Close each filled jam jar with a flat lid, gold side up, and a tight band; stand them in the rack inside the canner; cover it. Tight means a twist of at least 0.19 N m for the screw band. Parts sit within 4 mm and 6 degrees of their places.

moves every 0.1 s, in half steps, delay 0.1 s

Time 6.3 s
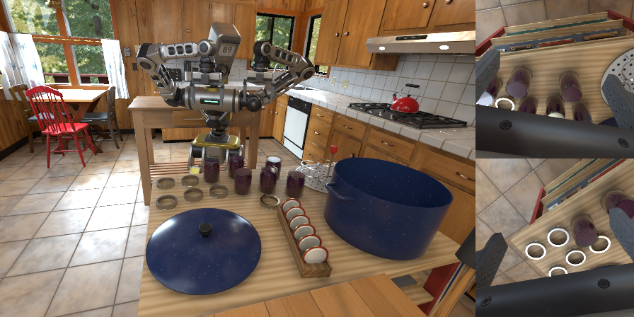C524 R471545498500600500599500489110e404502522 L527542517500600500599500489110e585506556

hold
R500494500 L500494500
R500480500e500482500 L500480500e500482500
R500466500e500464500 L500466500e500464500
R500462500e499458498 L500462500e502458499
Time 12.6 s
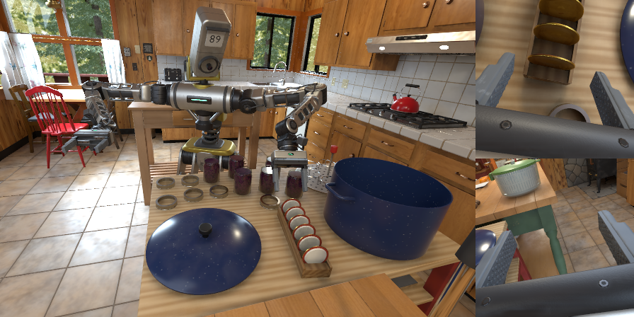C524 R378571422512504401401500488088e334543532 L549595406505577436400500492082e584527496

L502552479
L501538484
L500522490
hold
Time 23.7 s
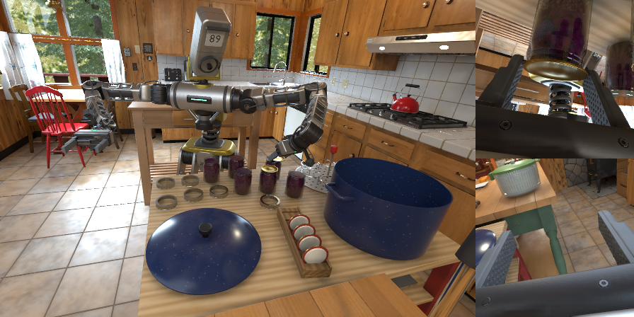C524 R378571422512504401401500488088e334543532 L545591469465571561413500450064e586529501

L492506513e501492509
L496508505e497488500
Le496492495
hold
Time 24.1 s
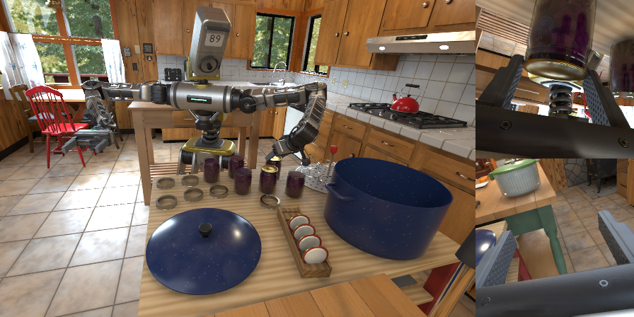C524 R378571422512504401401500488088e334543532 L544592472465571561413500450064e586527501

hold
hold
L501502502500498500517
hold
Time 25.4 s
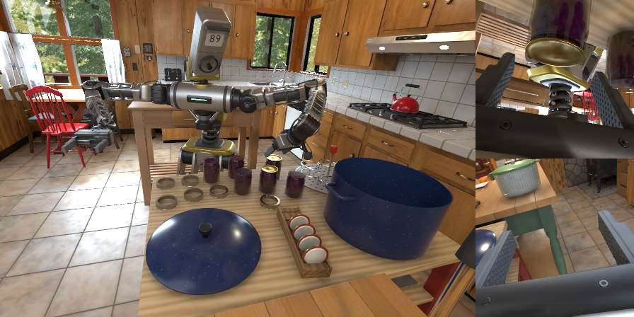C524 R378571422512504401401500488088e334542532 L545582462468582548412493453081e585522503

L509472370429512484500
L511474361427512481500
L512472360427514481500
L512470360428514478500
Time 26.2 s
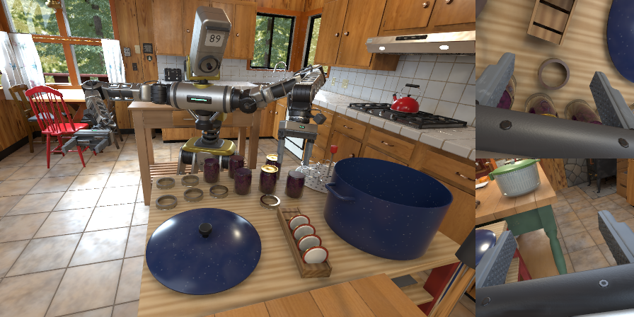C524 R378571422512504401401500488088e334542532 L549570407497590457402489484081e578510496

L508536395447508474500e479504454
L503578436467506485500e487522455
L500606476484504495500
L500594497
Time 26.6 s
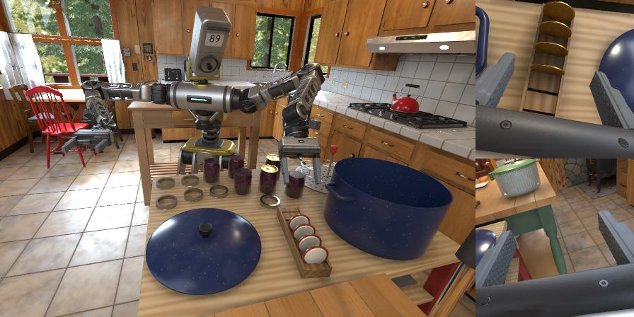C524 R378571421512504401401500488088e334542532 L551581388506572431400500491081e574514486

L501566502
L501534502
hold
L498502501
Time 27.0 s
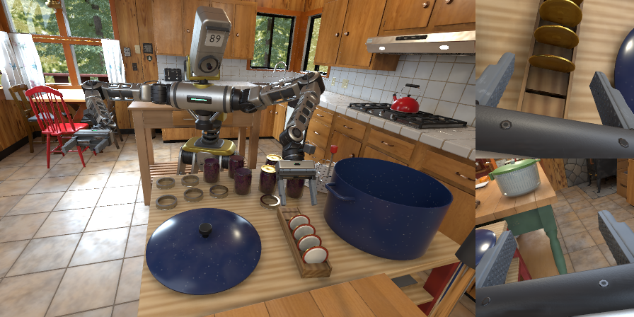C524 R378571422512504401401500488088e334542532 L551593388506571430400500491081e575518484

hold
L502504499
L501520492
L502538482
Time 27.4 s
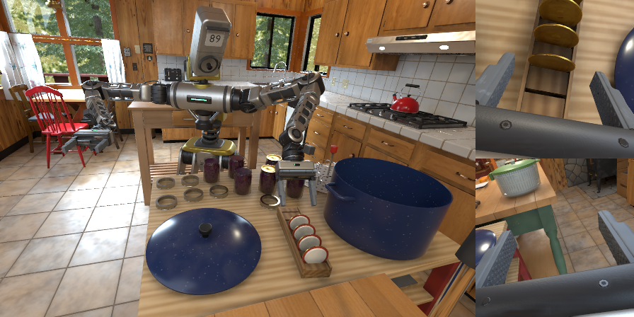C524 R378571422512504401401500488088e334542532 L551593388506571429400500491081e574519482

L502548476
L502548476
L502536482
L500522490
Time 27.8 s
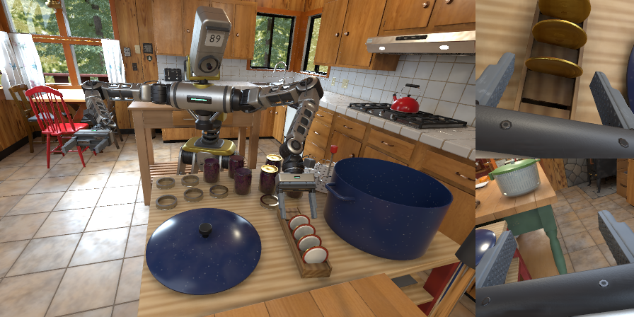C524 R378571422512504401401500488088e334542532 L551603383506571430400500491081e571524476

hold
L500502500
hold
L500500500500500500477
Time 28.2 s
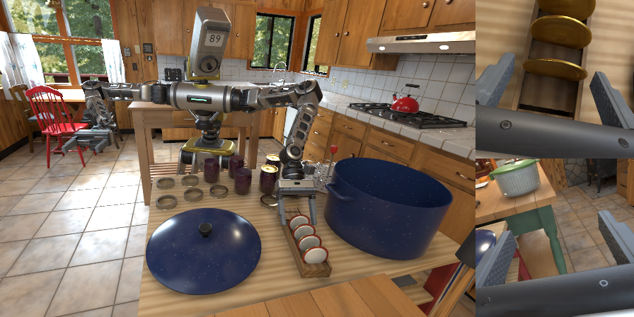C524 R378571422512504401401500488088e334542532 L551605382506571430400500491081e571525475

hold
hold
hold
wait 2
L500480500
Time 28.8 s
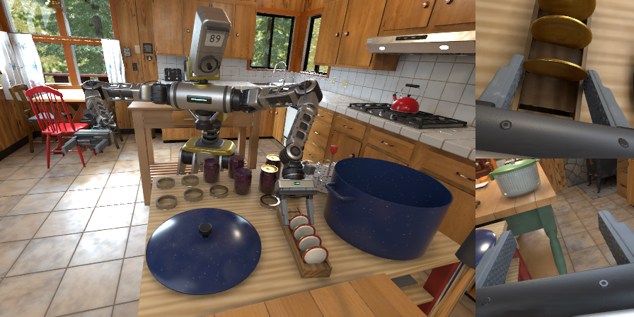C524 R378571422512504401401500488088e334542532 L551605382506571430400500491064e571525475

L502456499
L500430500
L496414505502498503500e492442523
L484414526511488522500e500442537
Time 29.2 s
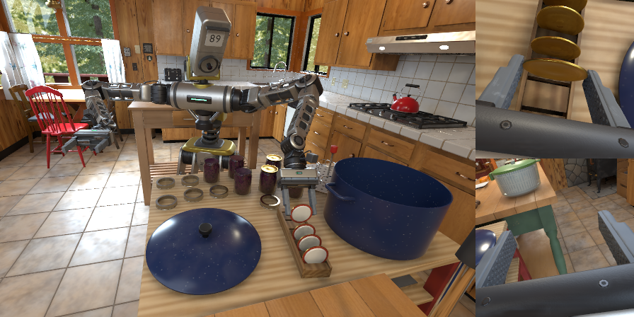C524 R378571421512504401401500488088e334543532 L551591382506571430400499491064e570516479

L470426554522474544500e519464550
L453458581533462563500
L440488598543454573500
L437502605551448574500
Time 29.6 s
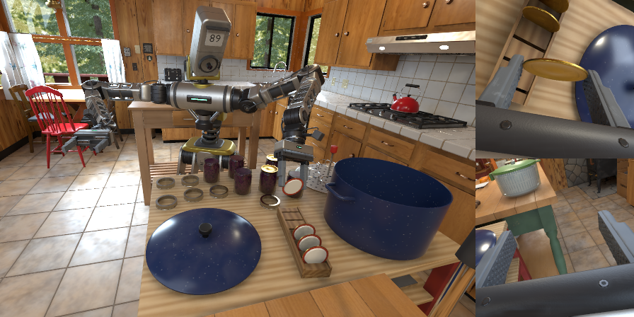C524 R378571422512504401401500488088e334542531 L542581398489584447415464461064e576513490

L436502606556446571500
L435500609561444564500
L437500607568442560500
L437500607571442554500
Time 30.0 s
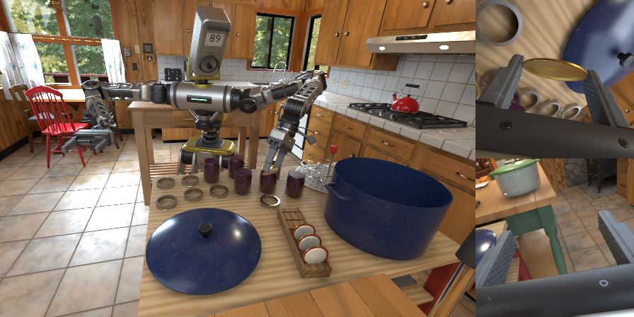C524 R378571422512504401401500488088e334542531 L528580421462589475462461416064e582517498

L441500602571446547500
L454500583560460535500e515528517
L468500558546474523500e511526509
L483502532525486511500e505514504
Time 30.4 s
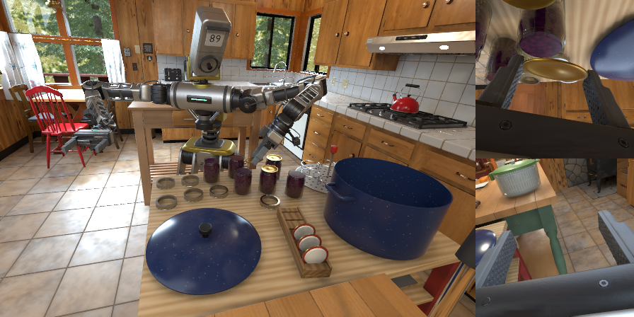C524 R378571422512504401401500488088e334543532 L518580439442582498498496400064e585523501

L495502511510494503500
hold
L502500499500500500500
L500502500
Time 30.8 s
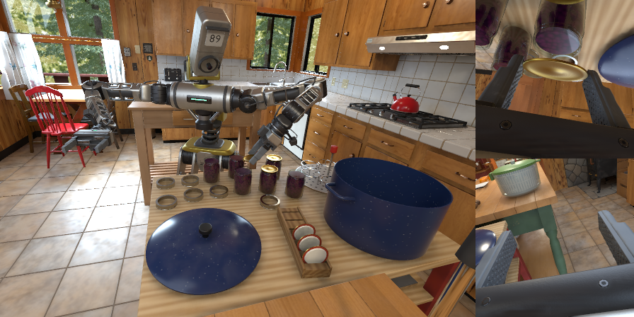C524 R378571422512504401401500488088e334542532 L517580440441581500500500400064e585523502

L500520500500500510500
L500538500500500520500
L499542498499500523500
L494538499500500520500
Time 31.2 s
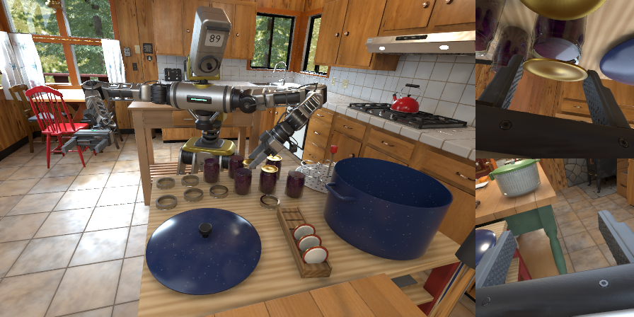C524 R378571422512504401401500488088e334543532 L517586440432573500500500400064e588532503

L484526499
L476518500
L473508500500500500500
L474504499
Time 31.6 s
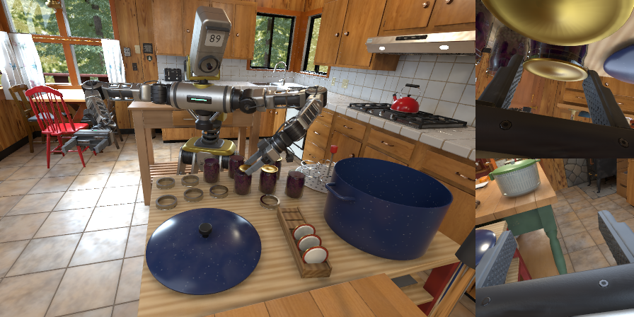C524 R378571422512504401401500488088e334542532 L512591440429570500500500400064e586531500

L484506499
L496508501
L500504500
hold
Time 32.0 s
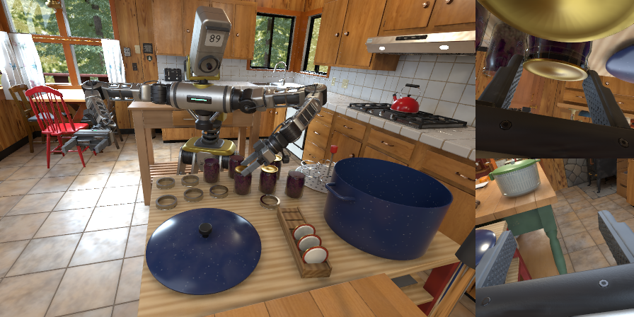C524 R378571422512504401401500488088e334542532 L510592440428570500500500400064e586529498

hold
L501504502500500500517
hold
hold
L500500500
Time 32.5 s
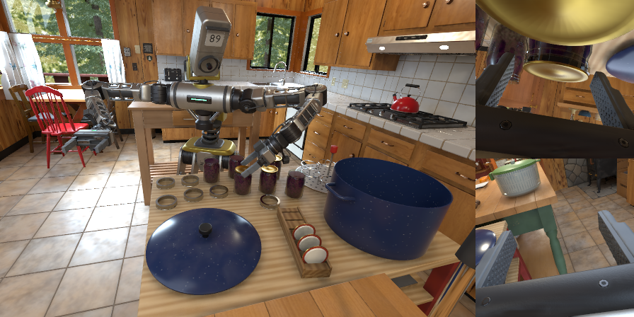C524 R378571422512504401401500488088e334543532 L510592440428570500500500400081e586530498

hold
hold
L500476500
L504452492495502496500
L527446458469516481500
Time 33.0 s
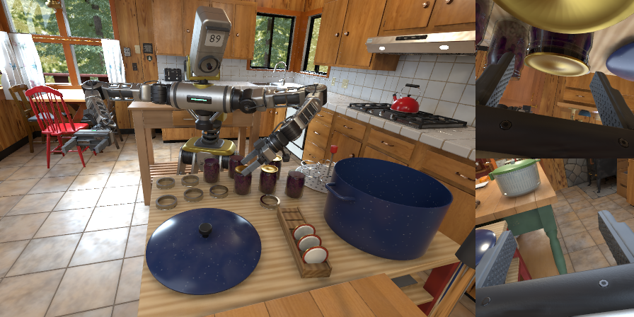C524 R378571422512504401401500488088e334542532 L511587440429570499500498400081e586528499

L553456420441532463500
L570474392428546451500
L576490380423552442500
L580498378425556434500
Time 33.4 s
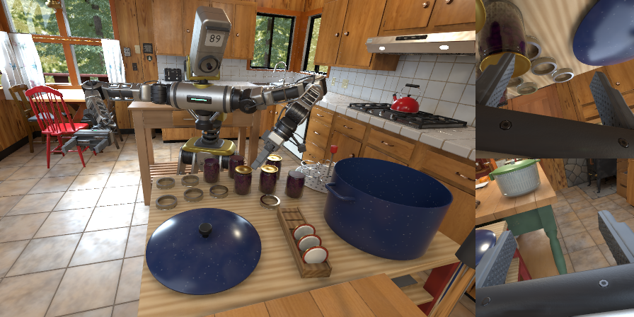C524 R378571422512504401401500488088e334542532 L525581418453585478462458418081e581518494

L581498377430558427500e469474461
L583498376438558421500
L581502377446558418500
L574520387454552420500
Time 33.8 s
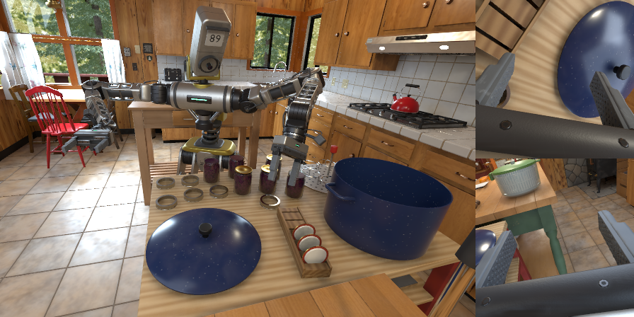C524 R378571422512504401401500488088e334542531 L542580392487586450411468467081e573513484

L566544403463542425500
L541558441478526452500
L517556475490512480500
L506534495
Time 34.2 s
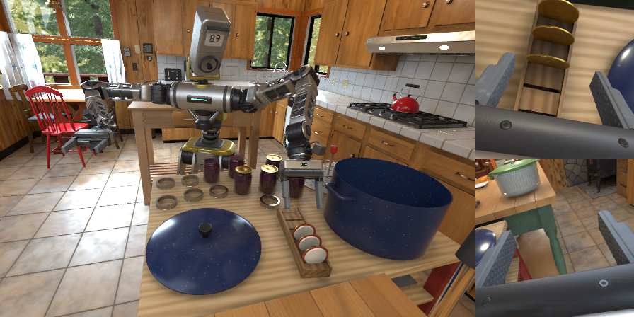C524 R378571421512504401401500488088e334542531 L551591378505577436400500492081e564514474

hold
L500502500
hold
L500504500
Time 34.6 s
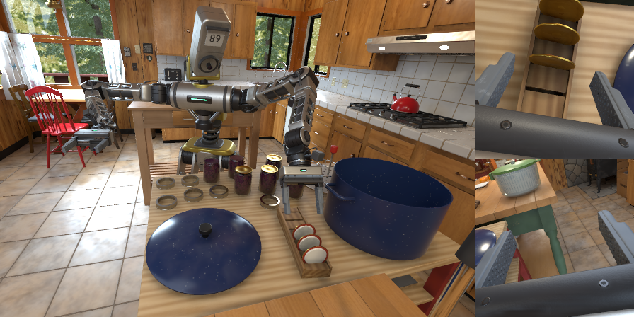C524 R378571422512504401401500488088e334542531 L552592378505577436400500491081e564514473

L501520492
L501540484
L502552479
L502550479
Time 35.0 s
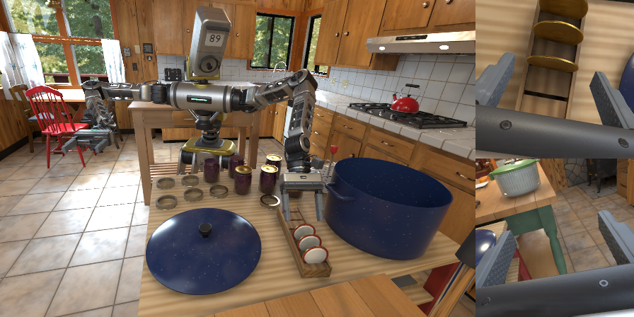C524 R378571422512504401401500488088e334542531 L552599375505577436400500491081e561518469

L503538483
L500522490
L499508496
hold
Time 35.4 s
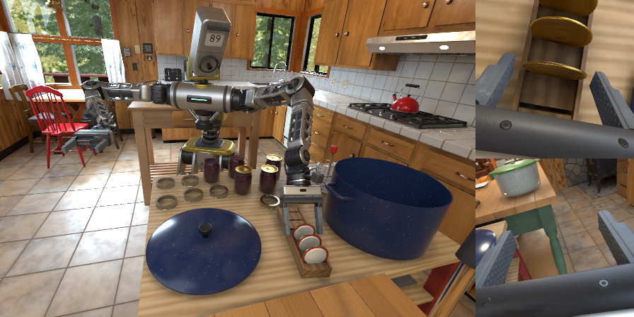C524 R378571422512504401401500488088e334542531 L552605372505577436400500491081e559522466

hold
L503500500500500500477
hold
L500500500
hold
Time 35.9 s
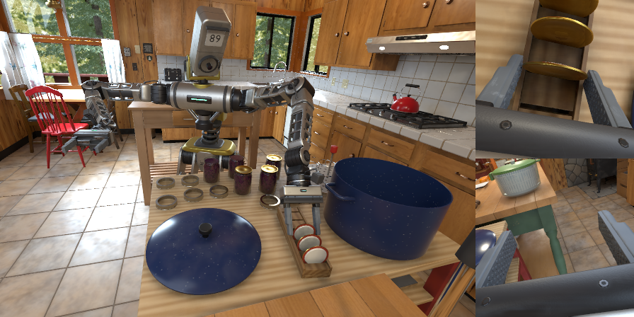C524 R378571422512504401401500488088e334542531 L552605372505577436400500491064e559522466

hold
hold
L500478500
L500452500
L498422501
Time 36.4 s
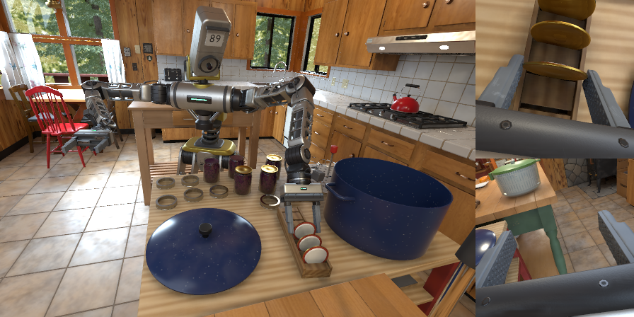C524 R378571421512504401401500488088e334542531 L552600372505577436400500491064e560520468

L495406506502498503500
L471414536512490516500
L444438570519482530500e528468546
L426466593527474540500
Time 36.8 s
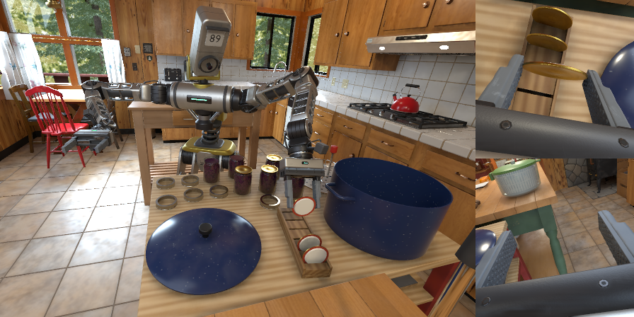C524 R378571422512504401401500488088e334542531 L546582380500581442402489484064e565512476

L419490606533470545500
L417500610537468545500
L414500609539468543500
L412498611540466542500
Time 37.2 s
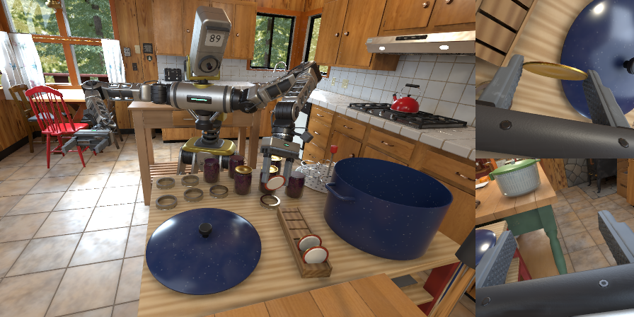C524 R378571422512504401401500488088e334542531 L528580403483591462416466457064e570508484

L415498611543466538500
L415498611546466536500e513500518
L415500611547466535500e509504513
L415502611549466531500e506502508
